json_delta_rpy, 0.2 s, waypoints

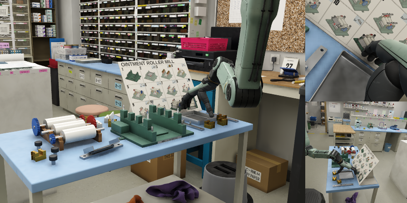R 439 -390 36, 0 0 -100, 95 -32 0, 115, tips 19 -35 135, 27 147 134, 5 147 136, -16 148 131. Base. Camera -177 960 420, 52 -82 -22, -84 -54 2

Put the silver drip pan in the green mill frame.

{"arm": {"position": {"x": -0.6, "y": -0.9, "z": -18.1}, "rotation": {"roll": -0.1, "pitch": -0.1, "yaw": 0.0}, "thumb": {"thumb_x": -0.1, "thumb_y": -0.6, "thumb_z": -0.2}, "index": {"index_x": -0.1, "index_y": 0.2, "index_z": 0.4}, "middle": {"middle_x": 0.0, "middle_y": 0.2, "middle_z": -0.1}, "ring": {"ring_x": 0.0, "ring_y": -0.3, "ring_z": 0.4}}}
